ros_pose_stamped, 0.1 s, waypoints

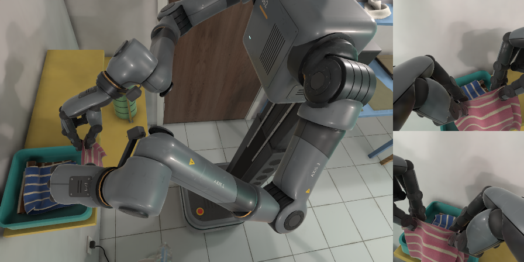R 595 192 530, 14 45 -88, 99 1 16, 0, tips 17 36 124, 24 51 125, 6 48 125, -14 43 56. L 594 269 532, 14 -46 -88, -99 0 -16, 0, tips 16 -35 124, 24 -50 125, 6 -48 125, -14 -43 56. Base. Camera 456 503 1026, -21 -53 -82, -97 18 14
right_pose: {position: {x: 0.5948, y: 0.1919, z: 0.5301}, orientation: {x: -0.670, y: -0.701, z: -0.217, w: 0.110}}
right_gripper: {position: 0.0000}
right_thumb: {thumb_x: 0.0174, thumb_y: 0.0356, thumb_z: 0.1237}
right_index: {index_x: 0.0238, index_y: 0.0514, index_z: 0.1252}
right_middle: {middle_x: 0.0056, middle_y: 0.0482, middle_z: 0.1250}
right_ring: {ring_x: -0.0135, ring_y: 0.0427, ring_z: 0.0564}
left_pose: {position: {x: 0.5941, y: 0.2690, z: 0.5323}, orientation: {x: 0.672, y: -0.699, z: 0.219, w: 0.111}}
left_gripper: {position: 0.0000}
left_thumb: {thumb_x: 0.0156, thumb_y: -0.0348, thumb_z: 0.1242}
left_index: {index_x: 0.0237, index_y: -0.0501, index_z: 0.1248}
left_middle: {middle_x: 0.0056, middle_y: -0.0479, middle_z: 0.1252}
left_ring: {ring_x: -0.0135, ring_y: -0.0425, ring_z: 0.0565}
base: {forward: 0.0000, left: 0.0000, turn_left: 0.000}

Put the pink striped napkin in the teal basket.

right_pose: {position: {x: 0.6109, y: 0.1912, z: 0.5238}, orientation: {x: -0.676, y: -0.697, z: -0.199, w: 0.132}}
right_thumb: {thumb_x: 0.0208, thumb_y: 0.0671, thumb_z: 0.1093}
right_index: {index_x: 0.0228, index_y: 0.0335, index_z: 0.1173}
right_middle: {middle_x: 0.0056, middle_y: 0.0331, middle_z: 0.1154}
right_ring: {ring_x: -0.0133, ring_y: 0.0420, ring_z: 0.0571}
left_pose: {position: {x: 0.6106, y: 0.2693, z: 0.5257}, orientation: {x: 0.678, y: -0.696, z: 0.198, w: 0.130}}
left_thumb: {thumb_x: 0.0206, thumb_y: -0.0673, thumb_z: 0.1095}
left_index: {index_x: 0.0223, index_y: -0.0330, index_z: 0.1176}
left_middle: {middle_x: 0.0056, middle_y: -0.0335, middle_z: 0.1164}
left_ring: {ring_x: -0.0133, ring_y: -0.0415, ring_z: 0.0574}
